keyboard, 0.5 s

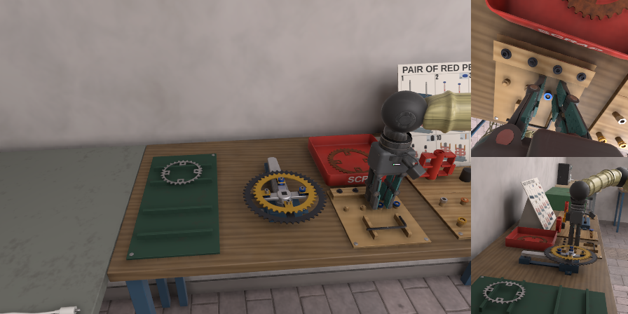R 345 526 617, 0 100 0, 100 0 7, 23. Camera 558, -1 55 84, 100 2 0

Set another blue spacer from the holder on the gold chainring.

> x23
